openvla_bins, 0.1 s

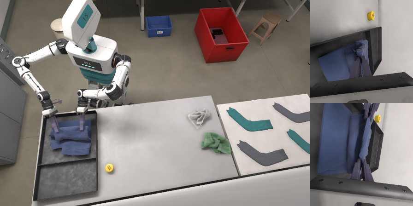R -705 198 1330, 24 95 22, 13 19 -97, 8. L -534 185 1349, -11 98 18, 12 20 -97, 7. Base. Camera 1429, 7 -45 -89

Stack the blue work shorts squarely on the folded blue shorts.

127 125 134 128 128 128 10 127 126 134 128 128 128 10 128 128 128
